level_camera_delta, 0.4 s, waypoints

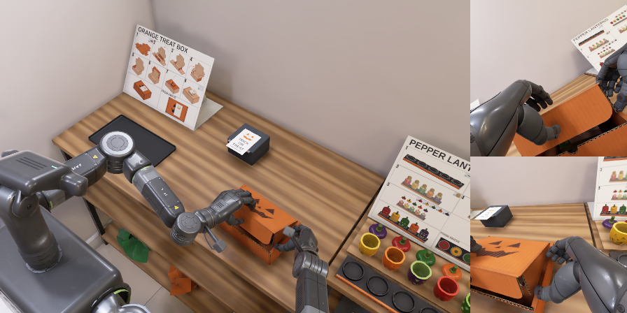R 146 1077 655, -51 73 45, 70 5 71, 60, tips 16 10 124, 21 84 125, 4 84 126, -13 84 122, -27 87 109. L 26 1023 714, 49 80 34, -54 58 -61, 41, tips 15 -18 124, 21 -74 125, 4 -74 125, -12 -74 121, -28 -76 109. Base. Camera 1958, 0 74 68, 100 1 0

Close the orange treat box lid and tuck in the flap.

R498517498499500499485t487507499i499500500m500500500r500500500 L498516500501500500496t500497500i500500500m500500500r500500500l500500500 B500500500
